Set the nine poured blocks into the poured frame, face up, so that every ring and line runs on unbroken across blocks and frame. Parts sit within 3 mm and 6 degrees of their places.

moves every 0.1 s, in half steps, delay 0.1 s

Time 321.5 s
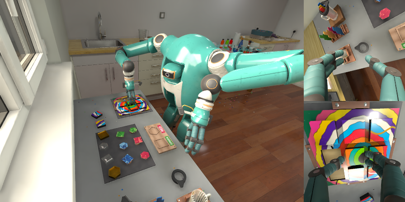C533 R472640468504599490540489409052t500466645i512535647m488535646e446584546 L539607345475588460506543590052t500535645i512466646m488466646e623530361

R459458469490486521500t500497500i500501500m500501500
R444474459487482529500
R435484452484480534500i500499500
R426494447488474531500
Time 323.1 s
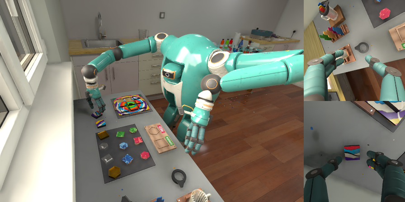C533 R426637434501600500584499445059t500461645i512538646m488538646e443574507 L539607345475588460506543590052t500535645i512466646m488466646e623530361

R496510502
R493520505
R495526507
R495524507500500502500
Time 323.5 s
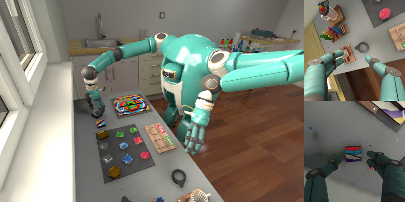C533 R425640435501600500584500445059t500461645i512538646m488538646e443575507 L539608345475588460506543590052t500535645i512466646m488466646e623530361

R496522504
R498520502t500504500i500496500m500496500
R500516500t500512500i500488500m500488500e500500500
R500510500t500503500i500498500m500498500
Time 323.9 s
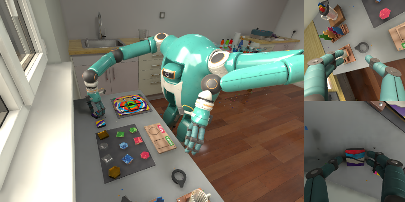C533 R424645436500600500584500445056t500463645i512536646m488536646e444578508 L539607345475588460506543590052t500535645i512466646m488466646e623530361

R500504500t500502500i500498500m500498500
R500502500t500500501i500495500m500495500
Rt500500501i500495500m500495500
Rt500499500i500495500
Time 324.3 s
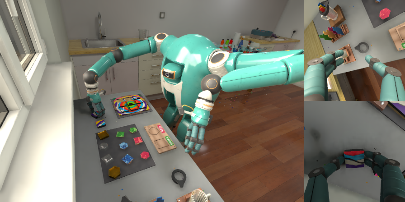C533 R424646436500600500584500445046t500467646i512530647m488531646e444577507 L539607345475588460506543590052t500535645i512466646m488466646e623530361

R500500500t500503499i500499500m500500501
Rt500508498i500498499m500498499
R500496500500502500500t500513497i500495498m500494498
R502474502498508502500t500512497i500492498m500492498
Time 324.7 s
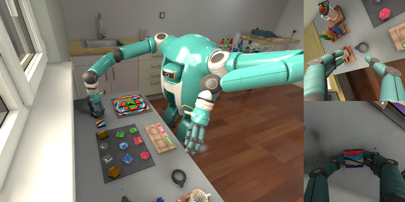C533 R424646436500600500583500445044t500469645i512529647m488529647e444577507 L539607345475588460506543590052t500535645i512466646m488466646e623530361

R507452507493516505500i500491498m500491498
R518448520487528511500
R528458534480540518500
R538470541472548519500
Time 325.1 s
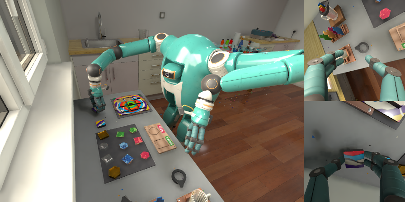C533 R427636439493599493573500432042t500470645i512529646m488529646e442574514 L539607345475588460506543590052t500535645i512466646m488466646e623530361

R541480545468552516500
R545486549471558511500
R549490550472564501500
R551496550477568491500
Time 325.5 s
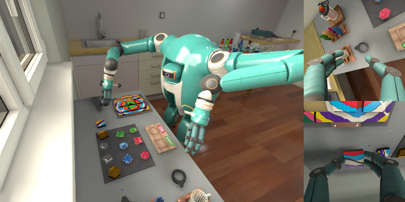C533 R437631450475594476534485407042t500470645i512529646m488529646e442577538 L539607345475588460506543590052t500535645i512466646m488466646e623530361

R549500550482570484500
R547500550484570480500
R549500550484572480500
R549500550486572480500
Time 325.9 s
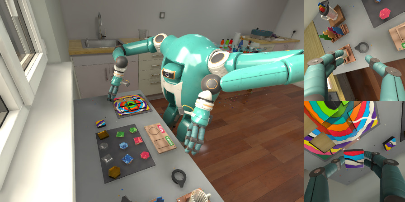C533 R446631460475594477486473405042t500470645i512529646m488529646e444580545 L539607345475588460506543590052t500535645i512466646m488466646e623530361

R547502550491568477500
R541502545501562472500
R538504541512558467500
R540508541518556468500
